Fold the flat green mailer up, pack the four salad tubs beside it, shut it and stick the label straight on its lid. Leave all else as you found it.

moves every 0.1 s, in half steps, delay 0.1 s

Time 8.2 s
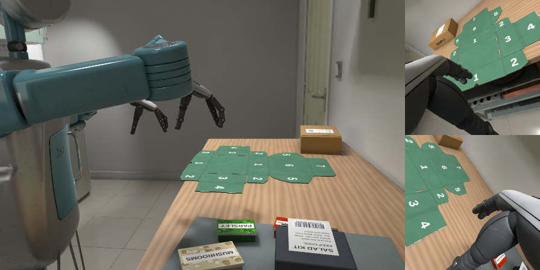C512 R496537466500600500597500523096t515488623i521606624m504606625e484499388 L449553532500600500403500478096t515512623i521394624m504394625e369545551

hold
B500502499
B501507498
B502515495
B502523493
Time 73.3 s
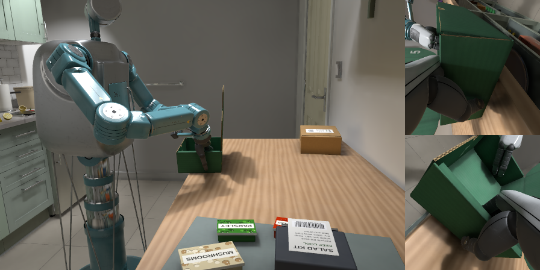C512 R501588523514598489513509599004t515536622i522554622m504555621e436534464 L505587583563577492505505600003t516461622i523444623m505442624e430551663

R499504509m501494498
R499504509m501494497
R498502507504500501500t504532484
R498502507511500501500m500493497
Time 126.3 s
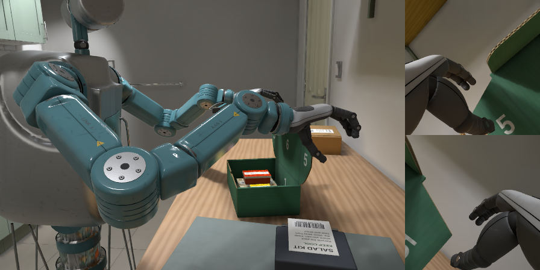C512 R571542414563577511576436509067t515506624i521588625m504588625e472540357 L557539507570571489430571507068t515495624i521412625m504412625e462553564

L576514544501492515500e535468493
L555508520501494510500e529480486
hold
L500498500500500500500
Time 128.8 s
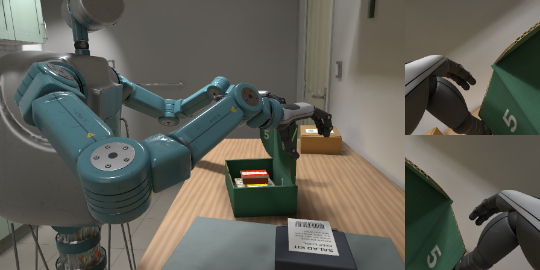C512 R560542426546582534581446523070t512503624i521588625m504588625e470535352 L557542506547582468418554519069t512496624i521412625m504412625e464543571

R492500521511482509500t507505501 L492500477488518508500t507497500
R492500521511482509500 L495500478488518508500t505497500
R492500521509482510500t503504500 L494498477490518508500
R492500521509482508500 L495498478492518507500t503497500
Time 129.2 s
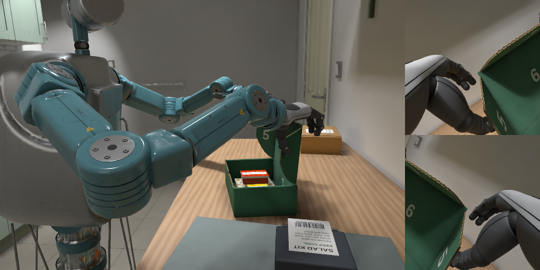C512 R557542431534582546580449531068t518505625i521588625m504588625e470532351 L555542501537582456418551526068t518495624i521412625m504412625e465541572

R494498521508482506500t502503500 L495500478492518507500t502497500
R494498521508484506500t501503500 L495498478491518505500t501497500
R493500523506482506500t500503500 L494500477491518505500
R486504528508476506500t500503500 L488504470491524505500t500496500
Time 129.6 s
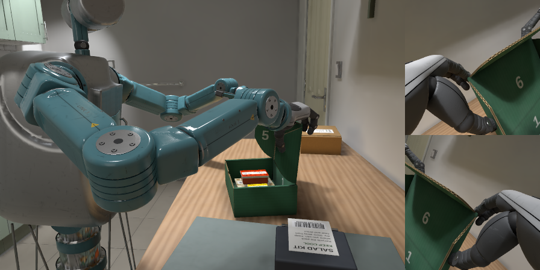C512 R555542435523580555578451539067t518505625i521588625m504588625e472531353 L553542496526581447420549535069t518495624i521412625m504412625e467539571

R479508532511472503500t500503500 L480508465490528501500
R470514529512474498500e496520508 L471514470489526497500
R461522521509478497500t500504500 L463522476490522495500t500495500
R457530510509482495500 L458530487492518494500i500501500
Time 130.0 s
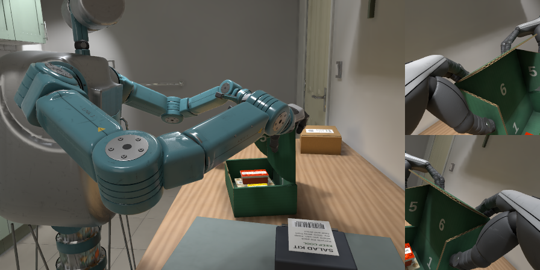C512 R550544442511577563571449549068t516505624i521588625m504588625e473534355 L549544489515577437427551545068t516495624i521411625m504412625e468541568

R457536504506486494500 L456536494494514494500
R459542497505490490500 L460542501495510491500e465530514
R463546491506492487500t501500500 L462546506496508489500t501500501
R468546481508494487500t500499500 L466546518493506485500i500501500
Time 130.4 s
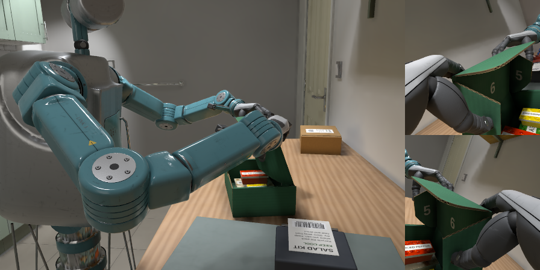C512 R541551443508573568562443554064t516509624i521588625m504588625e467540353 L540550488512572432435558550064t515491624i521412625m504412625e461548570

R472544473508496487500t500498500 L471544526493502485500t501502501
R473542469503502489500 L472544530497498491500t501502500
R475536470497504492500t500497500 L472538530502496493500t501503500i500502500
R485522480 L484522520
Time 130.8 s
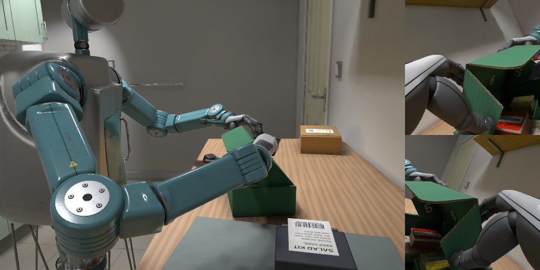C512 R535560438513568572555435552066t516508624i521589625m504588625e457549352 L533560492517568429442565549066t516492625i521410625m504412625e451556572

L494508508t499501499i500505500
R499502498t499499500i500497500
Ri500496500 Li500506501
L501498504503500503500i500507501
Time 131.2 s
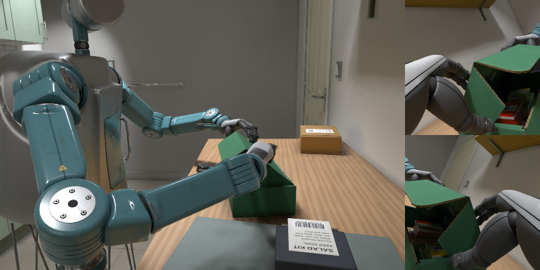C512 R533562435515569571554435552068t516506624i521590625m504588625e454549350 L531563495520569430443566549068t516494624i522409625m504412625e447557574

Ri499496500 L508484512512502511500
L513470521523502518500t500496500i499502500m500503500
Ri499496500 L511460520525500519500t500494500i499501500m500502500
L503456509525498517500t500489500i499502500m500504500
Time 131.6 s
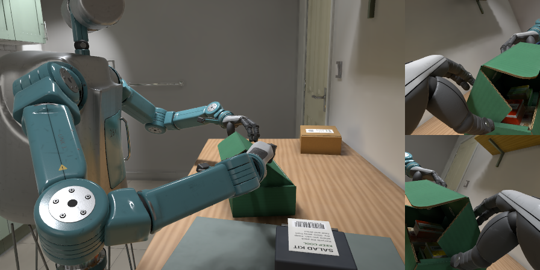C512 R533562435515569571554435553068t515505624i521589625m504588625e454549350 L533559498513578438438555556064t515492624i521414626m504413625e453547578

Ri500496500 L487454492519490506500t500499500i500501500m500502500
Ri500496501 L470448474513482496500t500494500i500504500m500503500
L457444453510476491500t500504500
Ri500496501 L455444433509472489500i500502500
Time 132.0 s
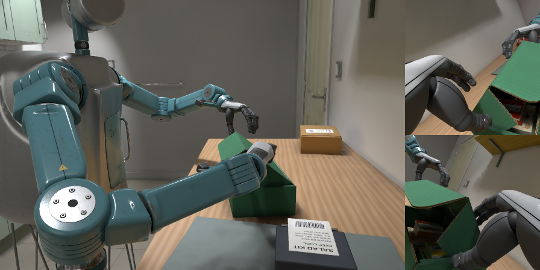C512 R533562435515569571554435553068t515505624i521589625m504588625e454549350 L529549496516585450431545557055t515486624i521416626m505416625e455539581

L464454417510470486500
Ri500496500 L478466408510468484500
Ri500495500 L489480403508468485500
L495494401508468487500
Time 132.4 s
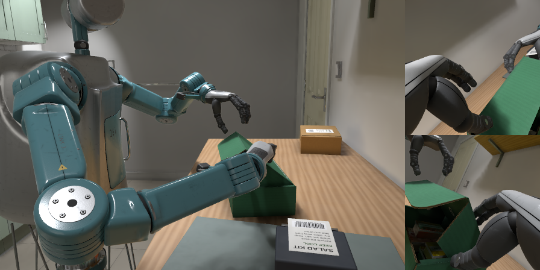C512 R533562435515569571554435553068t515505624i521588626m504588625e454549350 L522541480532586461425548546058t515490624i521417626m505417625e464543572

L493512401510470486500
L490524406510472486500
L490530425509478489500
Ri500496499 L495530447508482493500
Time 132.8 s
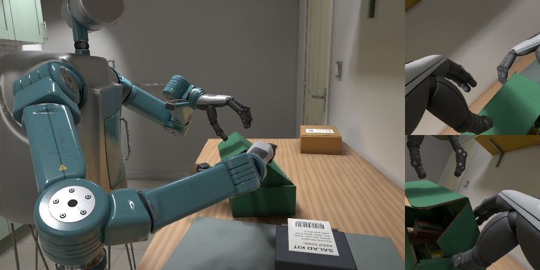C512 R533562435515569571554435552068t515505624i521588626m504588625e454549350 L521542460547584475422553532058t515490624i521417626m505417625e475551544

L503524470509490510500
L510516484510498524500e518480467
L513512494511500532500
R505498496t500501500 L513512496511500534500
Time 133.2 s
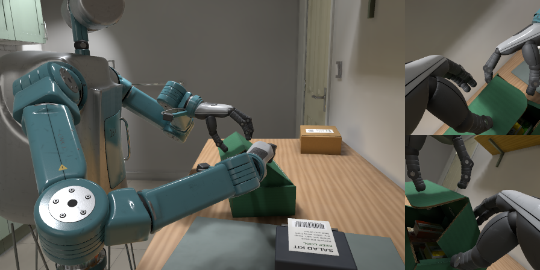C512 R533562435515569571555435553068t515505624i521588625m504588625e454549350 L521548452541590486415544529058t515490624i521417626m505417625e478550530

R533492472496502506500t500505500i500495501m500498500 L515514495511500534500
R561484448489502510500t501509500i500493501m500497500 L515516495512500530500e519468481
R568476439480502517500t500501500i500501500m500499500 L510512499506500517500e515472499
R563474448475502521500i500503500 L504504501501500502500e508486510
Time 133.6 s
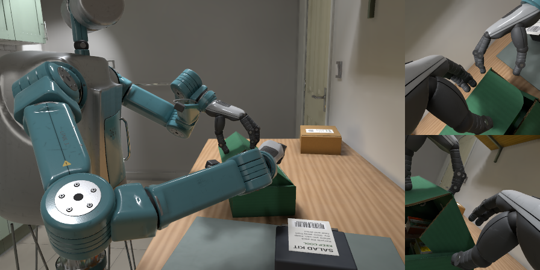C512 R539561429513572568557439555061t515509624i521583625m504587625e458546351 L523551451521598493408522532058t515490624i521417626m505417625e481545526

R549496475471502522500 L499504503498500494500t500499501e500498513
R538526506472504524500 L498504501497500492500
R530548532472504524500 L500506500497500492500
R523560545471502522500 L500506500497500492500
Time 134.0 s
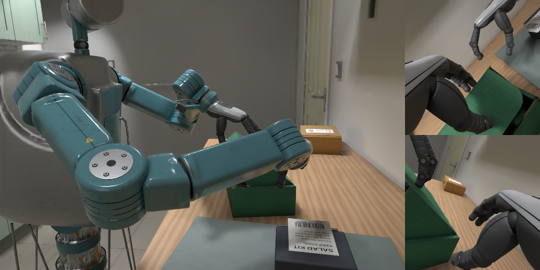C512 R551563424498586550568464564064t515508624i521586625m504587625e473537357 L524552452523597493408524532058t515489625i521417626m505417625e481544528

R518564549473502521500 L500504500498500494500
R515558546477504518500 L503506501497500492500
R502540531483502512500 L509518501496502489500
R490520516e508494506 L513532502495500485500
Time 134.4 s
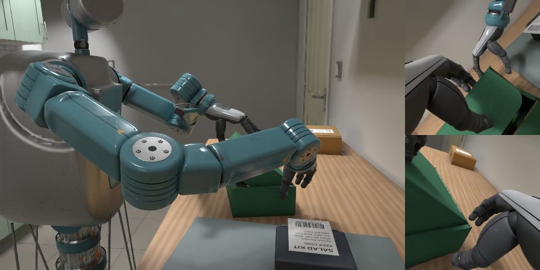C512 R554575432486593535572485567064t515508624i521586625m504587625e481536365 L524553452527596491409529531057t515489625i521417626m505417625e481545530

R491508505498500501500 L511540501494500487500t500501499
L503542501494500489500
L494544502497500491500
L490542501497500491500
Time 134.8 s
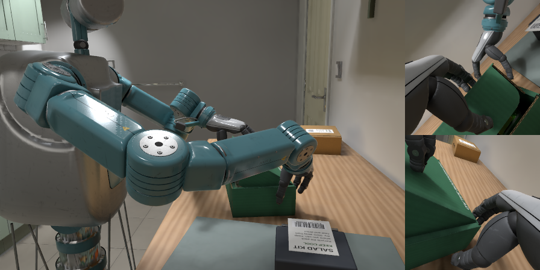C512 R552577434484593532573489568064t515508624i521586625m504587625e481536366 L526560452536593487413538530058t515490624i521417626m505417625e477551533

L494526502
L498512501
Lt499498500
hold
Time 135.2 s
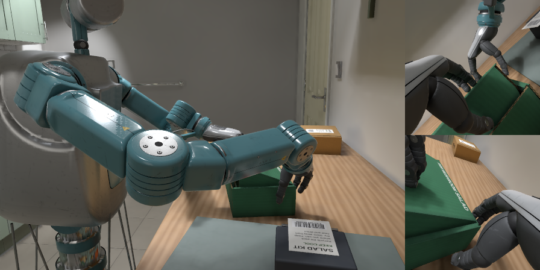C512 R552577434484593532573489568064t515508624i521586625m504587625e481536366 L524565452540591486414542530060t515492624i521416626m505417625e474554535

L501504502t499500500i500498499m500497500
L490506509506502511500
L481510519509504522500t499501501i501498500
L480514523509504527500
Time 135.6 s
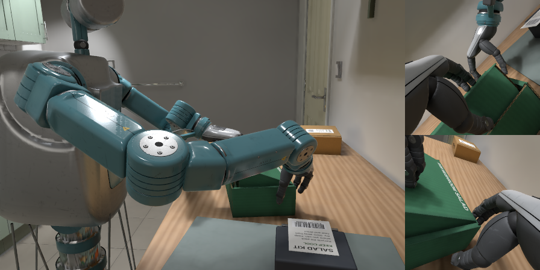C512 R552577434484593532573489568064t515508624i521586625m504587625e481536366 L523565453535593487413537532064t515492624i521412625m505413625e474554536

L483520525508504525500t500501500m499502500e507490515
L490524522508502518500
R501494497t500503500i500498500m500497500 L499526515506500513500i499502500m499503500
R506460485500502500500t500509500i500492500m500492500 L502526512503500509500m500504500
